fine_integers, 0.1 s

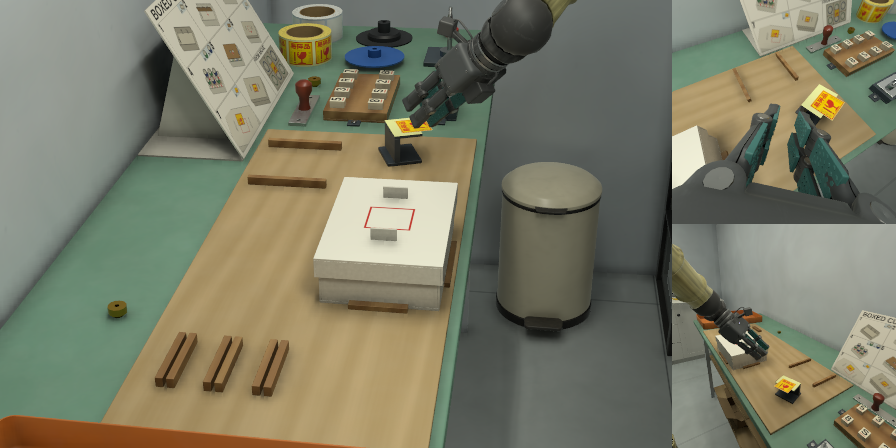R 655 -161 946, 68 -15 -71, -43 -88 -22, 23. Base. Camera 75 1362 1614, 39 -79 -47, -91 -42 -3
65498,-16135,94583,-27646,7708,-11734,2300,0,0,0

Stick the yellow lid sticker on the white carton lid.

66042,-20886,94057,-26881,10098,-12224,2300,11,1,2
